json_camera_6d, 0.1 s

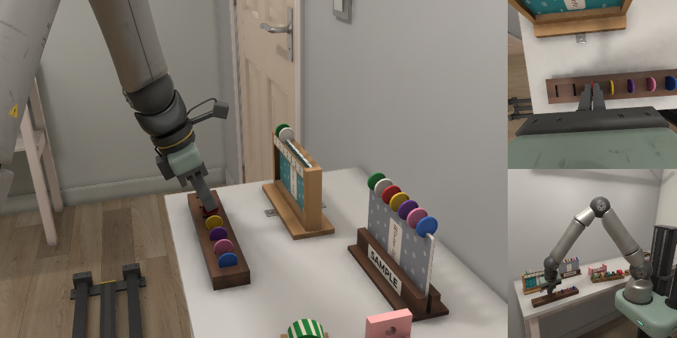R -77 56 901, 38 81 46, 25 39 -89, 3. Base. Camera 473, -4 -91 -41
{"arm": {"position": [-0.077, 0.056, 0.901], "rotation": [0.893, -0.447, 0.053, 0.247, 0.389, -0.888], "gripper": 0.003}, "base": [0.000, 0.000, 0.000]}

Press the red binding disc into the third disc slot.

{"arm": {"position": [-0.072, 0.030, 0.892], "rotation": [0.893, -0.447, 0.053, 0.247, 0.389, -0.888], "gripper": 0.000}, "base": [0.000, 0.000, 0.000]}
